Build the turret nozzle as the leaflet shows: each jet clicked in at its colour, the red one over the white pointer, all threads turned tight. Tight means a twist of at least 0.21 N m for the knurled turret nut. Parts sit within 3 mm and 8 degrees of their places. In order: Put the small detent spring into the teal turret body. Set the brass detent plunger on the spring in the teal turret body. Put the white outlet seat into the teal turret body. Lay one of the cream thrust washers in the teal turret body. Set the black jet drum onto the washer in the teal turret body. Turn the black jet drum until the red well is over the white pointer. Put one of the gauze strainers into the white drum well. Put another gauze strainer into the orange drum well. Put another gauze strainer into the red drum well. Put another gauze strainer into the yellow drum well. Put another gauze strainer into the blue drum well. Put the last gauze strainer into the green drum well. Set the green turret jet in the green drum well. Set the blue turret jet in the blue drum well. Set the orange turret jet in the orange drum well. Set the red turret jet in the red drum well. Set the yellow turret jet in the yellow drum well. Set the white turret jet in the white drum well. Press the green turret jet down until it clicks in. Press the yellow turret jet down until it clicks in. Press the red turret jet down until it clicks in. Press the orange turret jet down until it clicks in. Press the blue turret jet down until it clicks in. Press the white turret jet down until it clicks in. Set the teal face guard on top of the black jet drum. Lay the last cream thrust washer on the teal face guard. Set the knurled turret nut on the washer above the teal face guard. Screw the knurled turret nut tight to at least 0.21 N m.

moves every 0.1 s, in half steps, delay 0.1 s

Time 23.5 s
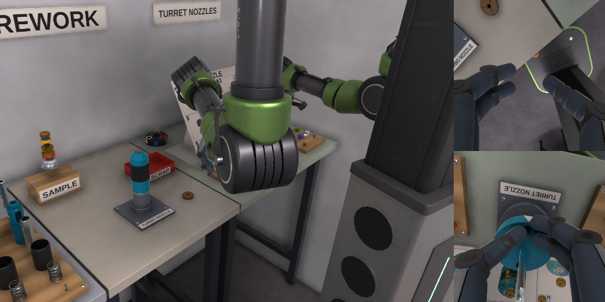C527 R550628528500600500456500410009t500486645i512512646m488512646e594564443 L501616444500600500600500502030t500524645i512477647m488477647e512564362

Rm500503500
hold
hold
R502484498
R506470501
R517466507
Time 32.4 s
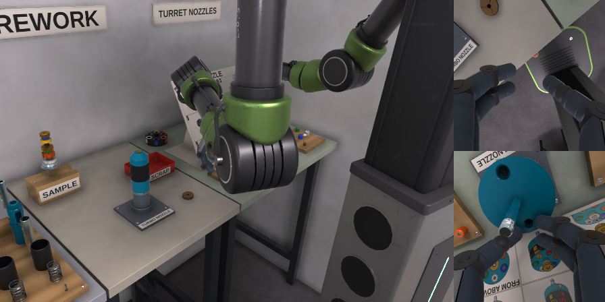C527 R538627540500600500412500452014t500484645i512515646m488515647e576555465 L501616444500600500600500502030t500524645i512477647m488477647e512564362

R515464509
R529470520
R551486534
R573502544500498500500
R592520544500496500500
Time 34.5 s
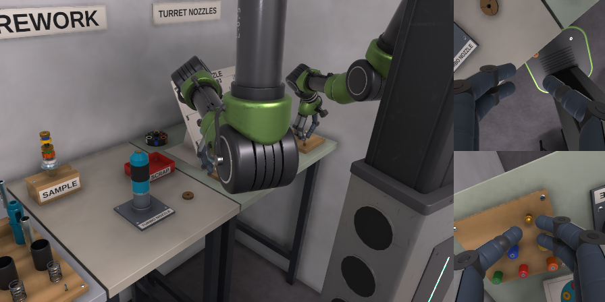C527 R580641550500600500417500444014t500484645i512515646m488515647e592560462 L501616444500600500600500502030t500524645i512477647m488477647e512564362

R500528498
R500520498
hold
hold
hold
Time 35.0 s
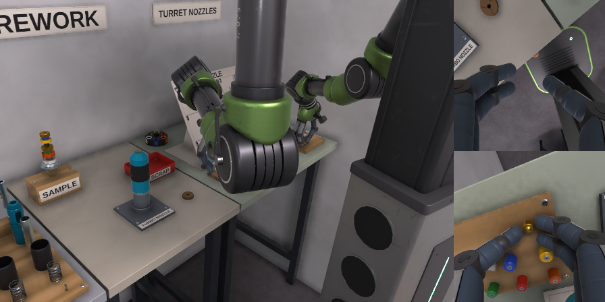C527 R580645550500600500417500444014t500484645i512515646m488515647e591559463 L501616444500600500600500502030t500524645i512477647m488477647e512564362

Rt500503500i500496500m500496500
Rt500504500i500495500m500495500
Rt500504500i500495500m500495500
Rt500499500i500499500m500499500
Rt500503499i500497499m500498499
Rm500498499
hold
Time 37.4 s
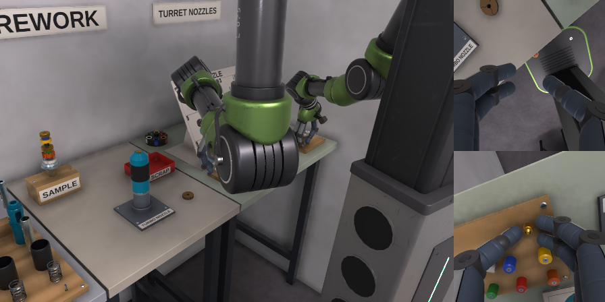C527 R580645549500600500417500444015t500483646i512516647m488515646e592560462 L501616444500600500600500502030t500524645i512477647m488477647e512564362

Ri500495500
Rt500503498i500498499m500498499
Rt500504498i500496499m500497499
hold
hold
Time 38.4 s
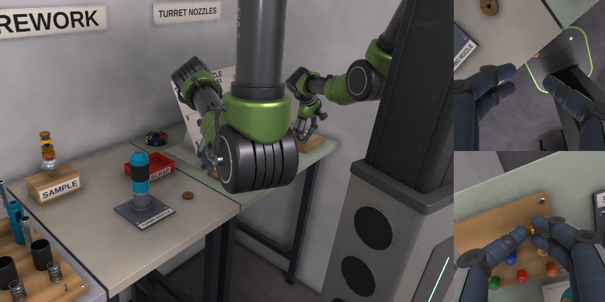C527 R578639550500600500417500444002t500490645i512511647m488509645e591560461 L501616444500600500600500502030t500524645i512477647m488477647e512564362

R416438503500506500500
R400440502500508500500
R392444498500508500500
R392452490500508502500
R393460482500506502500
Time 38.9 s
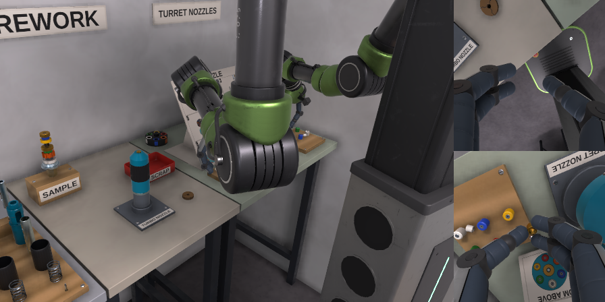C527 R561628550500600501415501448002t500490645i512511647m488509645e585558465 L501616444500600500600500502030t500524645i512477647m488477647e512564362

R404474468
R419490456498504500500
R439502454
R456508461
R476506475
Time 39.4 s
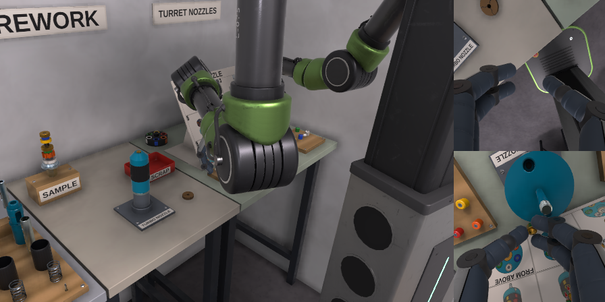C527 R540623542500600500413501451002t500490645i512511647m488509645e577556465 L501616444500600500600500502030t500524645i512477647m488477647e512564362

hold
hold
hold
R505506497
R505514495
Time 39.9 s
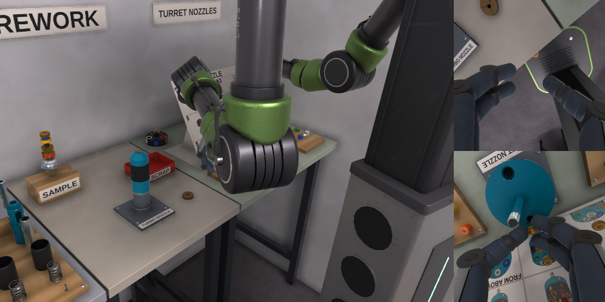C527 R538624540500600500413500451002t500490645i512511647m488509645e576556465 L501616444500600500600500502030t500524645i512477647m488477647e512564362

R505518493
R503516494
R502510498
hold
R500500500t500501500i500499500
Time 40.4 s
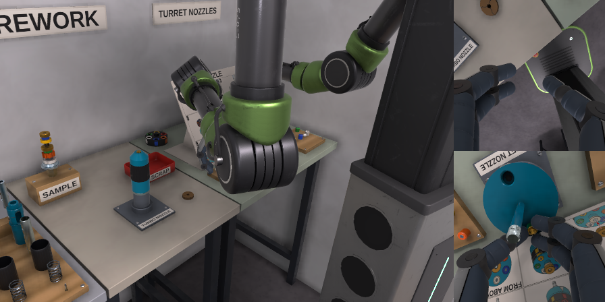C527 R539628540500600500413500451002t500490645i512511647m488509645e577556464 L501616444500600500600500502030t500524645i512477647m488477647e512564362

Rt500499500i500501500m500501500
Rt500498500i500502500m500503500
Rt500496500i500504500m500504500
Rt500495500i500505500m500505500
Rm500502500
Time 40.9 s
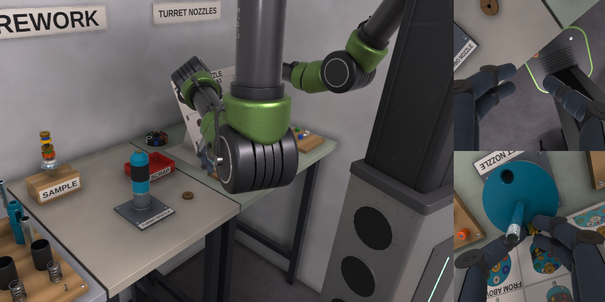C527 R539628540500600500413500451009t500486645i512514647m488512645e576556465 L501616444500600500600500502030t500524645i512477647m488477647e512564362

Rt500498500m500501500
hold
hold
R500488500t500496500i500503500m500505501
R499478504
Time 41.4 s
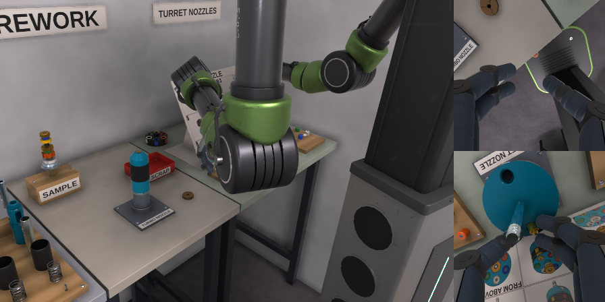C527 R539627540500600500413500451014t500484645i512517647m488514646e576556465 L501616444500600500600500502030t500524645i512477647m488477647e512564362

R494478519t500496500m500505501
R490488533
R489502535
R493510527
R502512513
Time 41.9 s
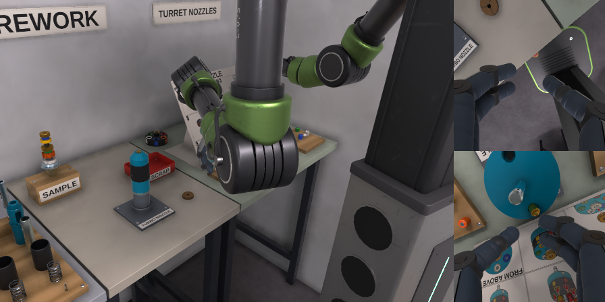C527 R537626545500600500413500451022t500480645i512519647m488518646e573553470 L501616444500600500600500502030t500524645i512477647m488477647e512564362

R508510500
R512506492
R514502490
hold
R505498495
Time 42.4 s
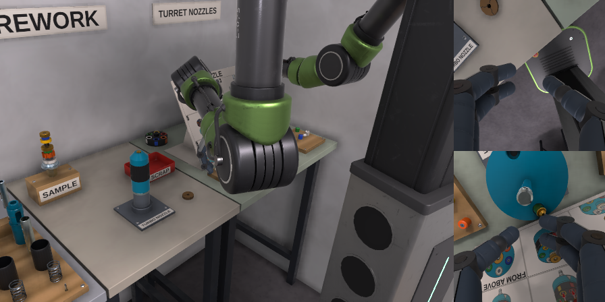C527 R539627545500600500413500452022t500480645i512519647m488518647e574553469 L501616444500600500600500502030t500524645i512477647m488477647e512564362

R500490498
R499482496
R500482488
R502488476
R502494470
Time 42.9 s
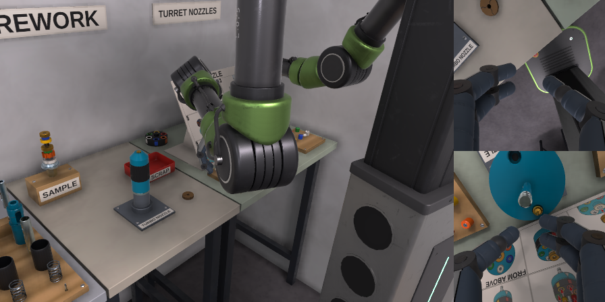C527 R539625543500600500413500451022t500480645i512519647m488518647e575555467 L501616444500600500600500502030t500524645i512477647m488477647e512564362

R502496470
R500498480
hold
hold
hold
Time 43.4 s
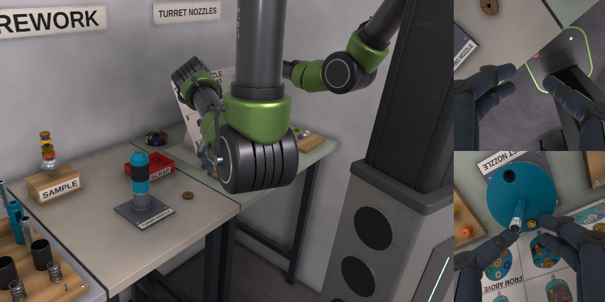C527 R539625540500600500413500451022t500480645i512519647m488518647e577556464 L501616444500600500600500502030t500524645i512477647m488477647e512564362

R511488508502506502500t500496500i500504500m500505500
R525478519505514505500t500492500i500508500m500509500
R546478535509522506500
R567486547511528506500
R585504557513532506500
R597520561515534507500
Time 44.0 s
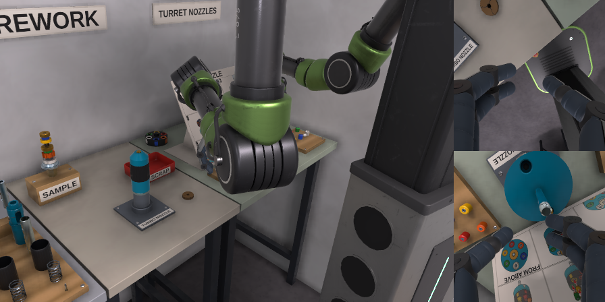C527 R547622546497600505407499464038t500472646i512527647m488527647e581556466 L501616444500600500600500502030t500524645i512477647m488477647e512564362

R603534560515534507500
R605542558515532505500
R605544556515530505500
R605546556514530503500
R600546553514528503500
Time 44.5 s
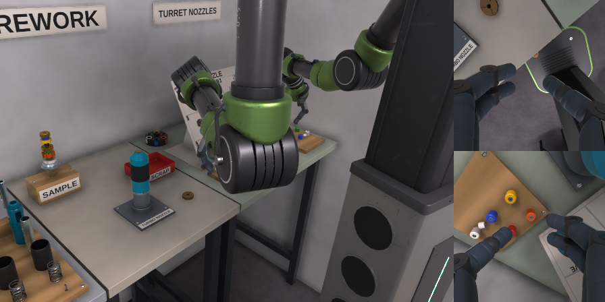C527 R569630561494598517401496487038t500472646i512527647m488527647e587555471 L501616444500600500600500503030t500524645i512477647m488477647e512564362

R593544548514526501500
R576534539512522500500
R556524527508516500500
R532512514
R513504505502504500500
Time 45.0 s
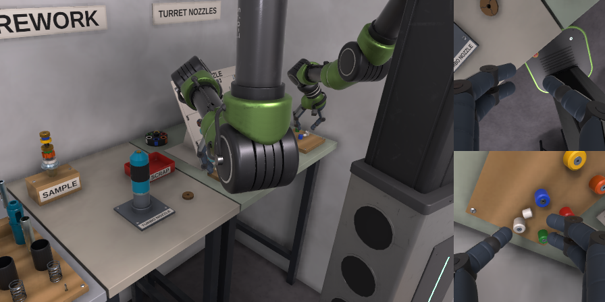C527 R586638571497597525400496504038t500472646i512527647m488527647e590552479 L501616444500600500600500503030t500524645i512477647m488477647e512564362

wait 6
R498498498
hold
hold
hold
R501506494
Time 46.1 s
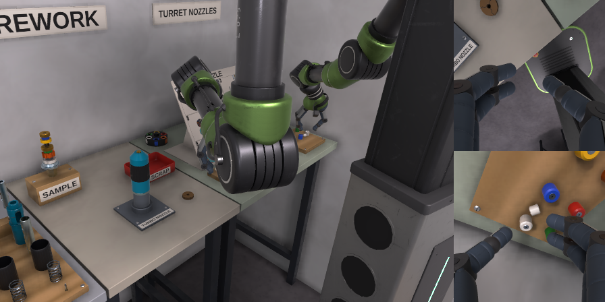C527 R587639571497597526400495505038t500472646i512527647m488527647e590552479 L501616444500600500600500502030t500524645i512477647m488477647e512564362

R501516492
R501522492
R501522496
R500518498
R500512498
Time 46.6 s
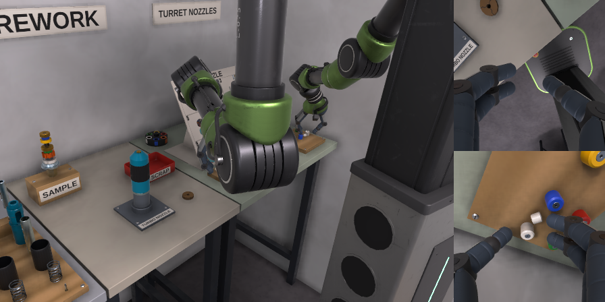C527 R587643570497597526400495505038t500472646i512527647m488527647e590551481 L501616444500600500600500502030t500524645i512477647m488477647e512564362

R502506498
R504500499
hold
R506496499
R506494499
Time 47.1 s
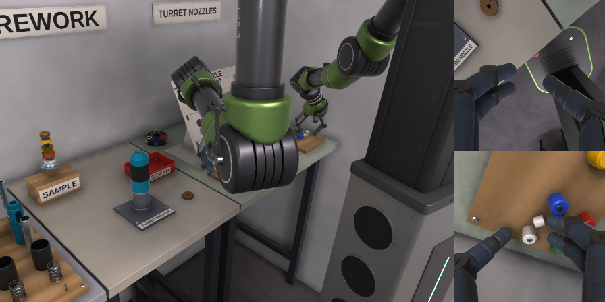C527 R588644570497597526400495505038t500472646i512527647m488527647e590551482 L501616444500600500600500502030t500524645i512477647m488477647e512564362

R508492500
R506492499
R507494497
R507494497
R508494500
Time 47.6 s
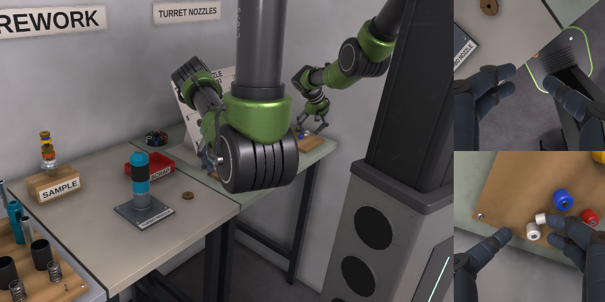C527 R589643571497597526400495505038t500472646i512527647m488527647e591551481 L501616444500600500600500502030t500524645i512477647m488477647e512564362

R508494500
R508494500
hold
R506494499
R504490499
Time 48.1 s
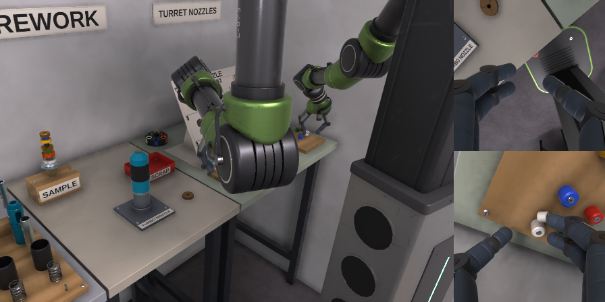C527 R591642571497597526400495505038t500472646i512527647m488527647e591551481 L501616444500600500600500502030t500524645i512477647m488477647e512564362

R501486496
R499482496
R497482495
hold
hold
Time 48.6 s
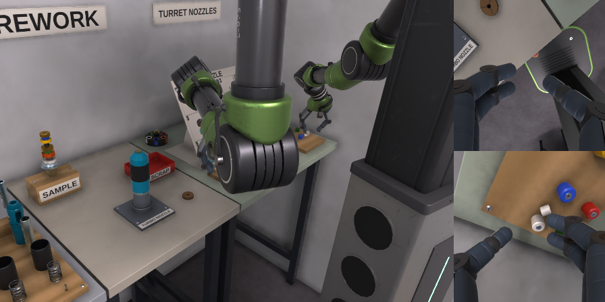C527 R591639571497597526400495505038t500472646i512527647m488527647e592553479 L501616444500600500600500502030t500524645i512477647m488477647e512564362

hold
hold
R492498500511488498500
R485500503519476497500
R482506499517478497500
R484510499511486498500
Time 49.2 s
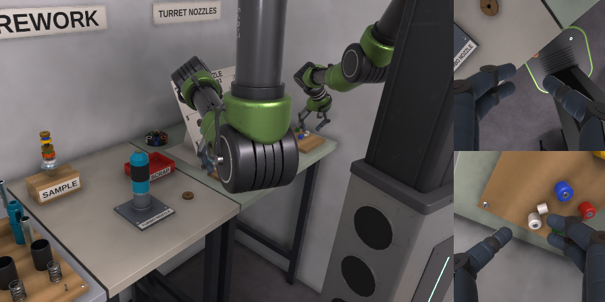C527 R589639572495595531400496497038t500472646i512527647m488527647e592555474 L501616444500600500600500502030t500524645i512477647m488477647e512564362

R490516498
R496520497
R500516498
R500512498
R502506498
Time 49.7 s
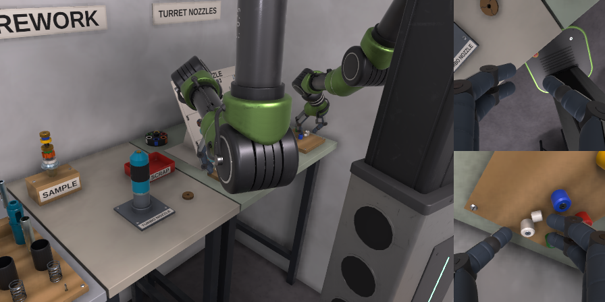C527 R588643572495594534400497493038t500472646i512527647m488527647e591555475 L501616444500600500600500502030t500524645i512477647m488477647e512564362

R506502499
R508498500
R508498500
R508498500
R508498500
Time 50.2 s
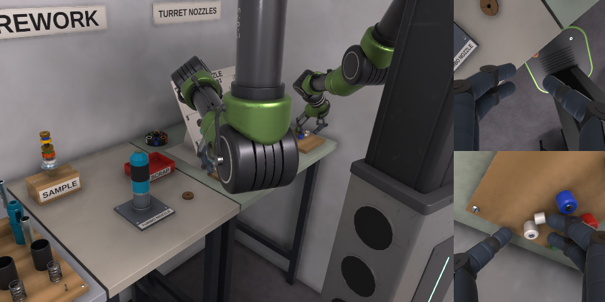C527 R589644572495594534400497493038t500472646i512527647m488527647e592554475 L501616444500600500600500502030t500524645i512477647m488477647e512564362

R508498500
hold
hold
R503498496
hold
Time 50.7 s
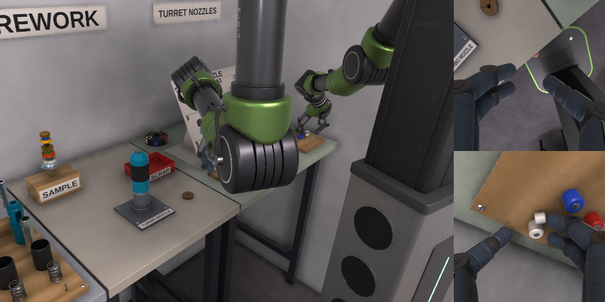C527 R590644572495594534400497493038t500472646i512527647m488527647e592554475 L501616444500600500600500502030t500524645i512477647m488477647e512564362

hold
hold
R502496498
R504494499
R507492497
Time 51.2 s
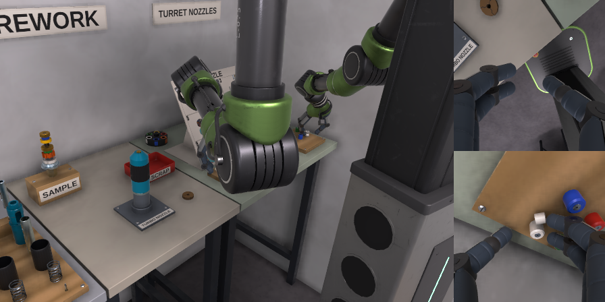C527 R590644572495594534400497493038t500472646i512527647m488527647e593555475 L501616444500600500600500502030t500524645i512477647m488477647e512564362

R507492497
R507492497
R507494497
R509494498
R509494498
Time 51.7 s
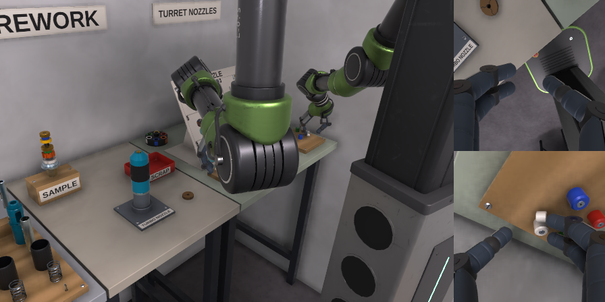C527 R592643572495594534400497493038t500472646i512527647m488527647e593555474 L501616444500600500600500502030t500524645i512477647m488477647e512564362

R507494497
R507496497
R507496497
R507496497
hold
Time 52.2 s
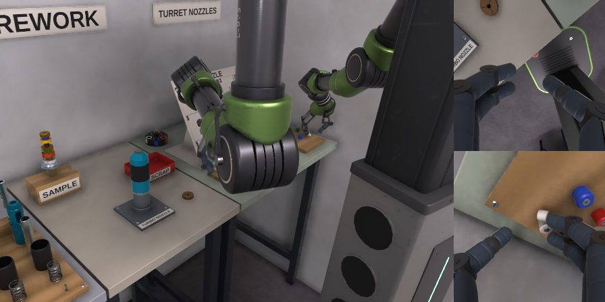C527 R594642572495594534400497493038t500472646i512527647m488527647e594556473 L501616444500600500600500502030t500524645i512477647m488477647e512564362

hold
hold
hold
R502496498
R504496499
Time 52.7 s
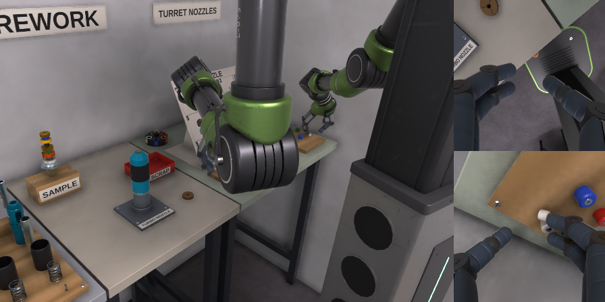C527 R594642572495594534400497493038t500472646i512527647m488527647e594556473 L501616444500600500600500502030t500524645i512477647m488477647e512564362

R507496497
R507498497
R507498497
R506496499
R504496499
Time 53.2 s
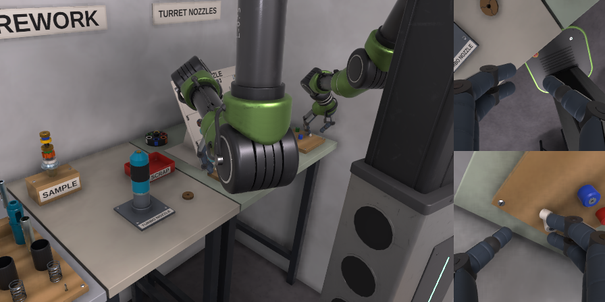C527 R595642572495594534400497493038t500472646i512527647m488527647e595556473 L501616444500600500600500502030t500524645i512477647m488477647e512564362

R504498499
hold
hold
hold
R500480498
R499464496500498500500t500504500i500495500m500496500
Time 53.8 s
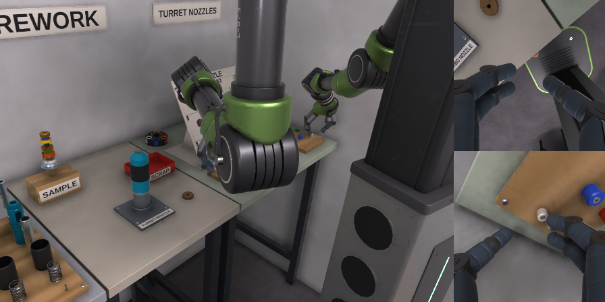C527 R596641572495594534400497493038t500472646i512527647m488527647e595556472 L501616444500600500600500502030t500524645i512477647m488477647e512564362

R497458495498492500500t500511500i500488500m500488500
R493464493494484499500t500503499i500497499m500497499
R490478490490474498500t500502500i500497500m500498500
R486488487489466496500t500501500i500498500m500499500
R486496489487460495500t500505499i500495499m500496499
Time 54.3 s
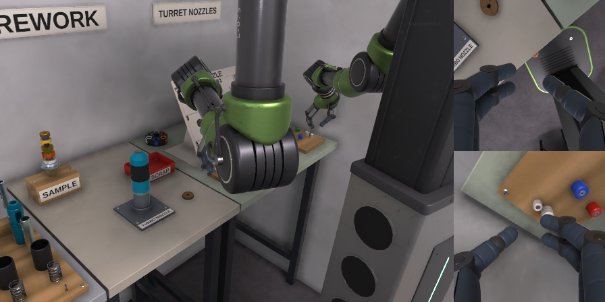C527 R595635571492595529402497482026t500478645i512521647m488522646e596558469 L501616444500600500600500502030t500524645i512477647m488477647e512564362

R486500489485456495500t500503500i500496500m500497500
R489502492485456493500t500499500i500499500m500501500
R493502493487456493500t500502500i500498500m500499500
R495502495487458492500t500502501i500499500m500498501
R496502497489460492500t500502500i500498500m500499500
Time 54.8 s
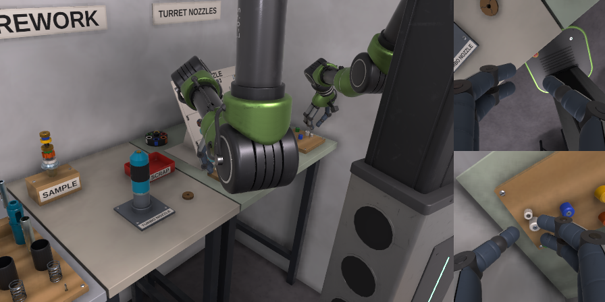C527 R592635569489598516413498451020t500481645i512516647m488519646e596558469 L501616444500600500600500502030t500524645i512477647m488477647e512564362

R498502498490460490500t500502499i500497499m500498499
R500504500490462490500t500501500i500499500m500499500
R502504500492464490500t500503499i500498499m500497499
R502502500492466490500m500498500
R504502499494466491500t500500501i500501501m500499501
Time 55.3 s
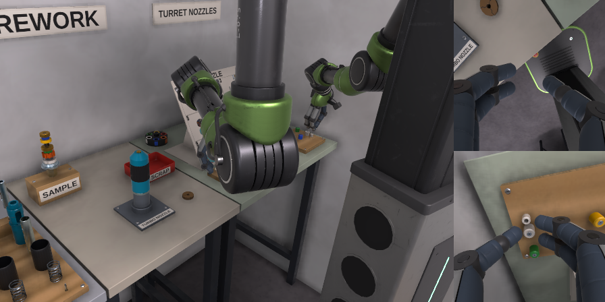C527 R592636569494600505430500428014t500484645i512514646m488516646e596557471 L501616444500600500600500502030t500524645i512477647m488477647e512564362

R504502501494468491500i500502501m500500501
R504502501495474493500t500498501
R502500500497480493500
R502500500498486498500
hold
